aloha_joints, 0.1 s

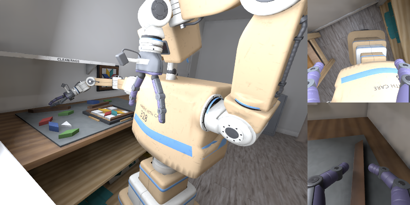R joints 114 105 -109 71 -36 30 155, 403 -711 834, 86 8 -50, 9 -100 0, 35, tips 0 -26 146, 0 25 146. L joints 162 13 -91 110 -74 65 -74, 227 97 1032, 0 0 -100, -1 -100 0, 126, tips 0 75 146, 0 -74 147. Torso joints 319. Base. Camera 449 401 1145, -62 -75 -24, -78 61 11
[2.822, 0.227, -1.589, 1.916, -1.290, 1.131, -1.292, 1.00, 0.000, 0.075, 0.146, 0.000, -0.074, 0.147, 1.996, 1.824, -1.901, 1.238, -0.624, 0.520, 2.700, 0.28, 0.000, -0.026, 0.146, 0.000, 0.025, 0.146, 0.319, 0.000, 0.000, 0.000]

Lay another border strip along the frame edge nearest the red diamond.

[2.822, 0.226, -1.589, 1.916, -1.290, 1.131, -1.292, 1.00, 0.000, 0.075, 0.146, 0.000, -0.074, 0.147, 2.013, 1.823, -1.985, 1.235, -0.548, 0.530, 2.719, 0.28, 0.000, -0.026, 0.146, 0.000, 0.025, 0.146, 0.319, 0.000, 0.000, 0.000]
